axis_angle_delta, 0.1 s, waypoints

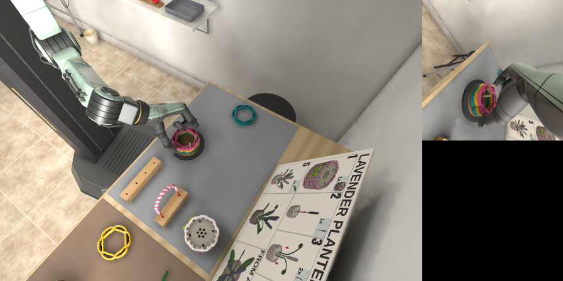R 540 -69 52, 51 -9 -86, 20 98 2, 63, tips 19 0 149, 19 112 150, 8 52 88, -13 49 79. Camera 791 -397 700, -22 46 -86, 92 40 -2

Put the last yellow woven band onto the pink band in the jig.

position: 0.0 0.0 0.0; rotation: -0.51 0.84 -0.20 0.3; gripper: 6.8; thumb: 0.0 -0.3 0.0; index: 0.0 0.3 0.0; middle: 0.0 0.0 0.1; ring: 0.0 0.0 0.0
